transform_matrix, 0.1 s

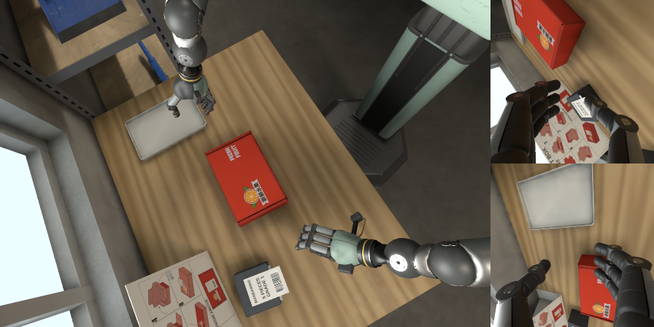R 650 -372 995, 30 -9 -95, -91 28 -31, 69, tips 0 -44 145, 23 43 146, 0 42 147, -23 43 147. L 678 142 951, 46 -57 -68, -9 73 -67, 38, tips 0 28 145, 23 -27 147, 0 -27 147, -23 -27 147. Base. Camera 738 75 1716, -11 -27 -96, -72 68 -11
right matrix: -0.299 -0.907 0.295 0.650 -0.954 0.284 -0.094 -0.372 0.001 -0.310 -0.951 0.995; gripper: 0.069; thumb: 0.000 -0.044 0.145; index: 0.023 0.043 0.146; middle: 0.000 0.042 0.147; ring: -0.023 0.043 0.147
left matrix: -0.885 -0.088 0.457 0.678 -0.368 0.733 -0.571 0.142 -0.285 -0.674 -0.681 0.951; gripper: 0.038; thumb: 0.000 0.028 0.145; index: 0.023 -0.027 0.147; middle: 0.000 -0.027 0.147; ring: -0.023 -0.027 0.147
base: 0.000 0.000 0.000

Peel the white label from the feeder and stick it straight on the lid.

right matrix: -0.298 -0.908 0.294 0.651 -0.954 0.283 -0.094 -0.372 0.002 -0.309 -0.951 0.994; middle: 0.000 0.043 0.147
left matrix: -0.884 -0.093 0.458 0.680 -0.372 0.733 -0.569 0.142 -0.283 -0.674 -0.683 0.949; thumb: 0.000 0.029 0.145
